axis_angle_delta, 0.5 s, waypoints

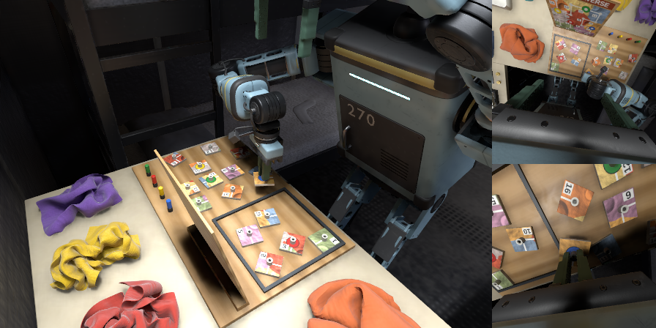R 364 -136 73, 0 0 -100, -17 -99 0, 12. L 431 -19 480, 0 0 -100, 0 -100 0, 110. Base. Camera 786 416 637, -43 -67 -61, -84 54 1

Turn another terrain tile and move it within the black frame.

right position: 1.9 -12.2 -0.1; rotation: 0.00 0.01 -1.00 42.0; gripper: 0.7
left position: 0.0 0.0 -0.1; rotation: 0.60 0.76 0.25 0.1
base: 0.0 0.0 0.0
